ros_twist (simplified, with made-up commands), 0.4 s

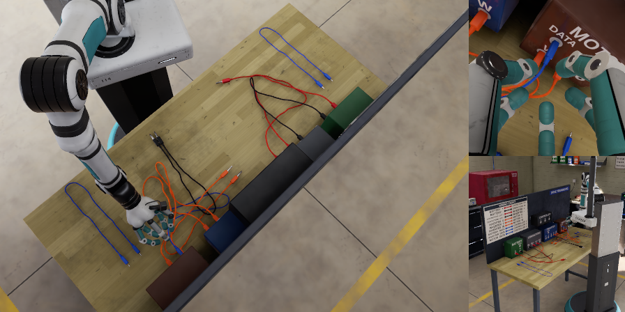R 598 -64 153, 67 28 -68, 17 -96 -22, 41, tips 0 -29 147, 27 -9 147, 17 23 147, -17 23 147, -28 -9 147. Base. Camera 783 58 1351, -27 15 -95, 37 93 4

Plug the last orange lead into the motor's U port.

twist: {linear: {x: -0.052, y: 0.014, z: 0.011}, angular: {x: 0.00, y: 0.00, z: 0.33}}
gripper: {position: 0.046}
thumb: {thumb_x: 0.000, thumb_y: -0.005, thumb_z: 0.001}
index: {index_x: 0.003, index_y: -0.001, index_z: 0.000}
middle: {middle_x: 0.003, middle_y: 0.003, middle_z: -0.001}
ring: {ring_x: -0.002, ring_y: 0.003, ring_z: 0.000}
little: {little_x: -0.003, little_y: -0.001, little_z: 0.001}
cmd_vel: {linear: {x: 0.000, y: 0.000}, angular: {z: 0.000}}
